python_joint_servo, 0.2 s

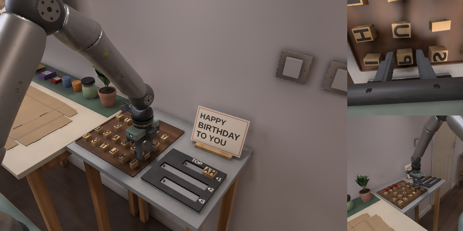R joints -9 37 -13 110 14 34 79, 526 -7 28, 0 0 -100, 100 -2 0, 36. Torso joints 496. Base. Camera 15 -483 645, 68 48 -56, 58 -81 2
arm.servo_j([-0.165, 0.645, -0.225, 1.922, 0.240, 0.598, 1.371])
arm.gripper.move(0.036)
torso.move(0.496)
base.move(0.000, 0.000, 0.000)

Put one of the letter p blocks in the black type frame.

arm.gripper.move(0.000)
